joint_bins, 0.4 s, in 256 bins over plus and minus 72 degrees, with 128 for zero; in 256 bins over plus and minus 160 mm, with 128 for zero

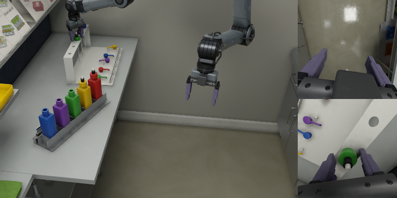R joints 8 18 69 57 7 -78 17, 205 -708 194, 0 0 -100, 100 -8 0, 58. L joints -18 3 9 124 20 -98 -2, 343 352 359, 16 7 -99, 42 -91 0, 94. Torso joints 776. Base. Camera 1275 989 1183, -57 -57 -60, -71 70 1

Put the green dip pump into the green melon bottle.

128 128 128 128 128 128 128 44 128 128 128 128 128 128 128 255 128 128 128 128
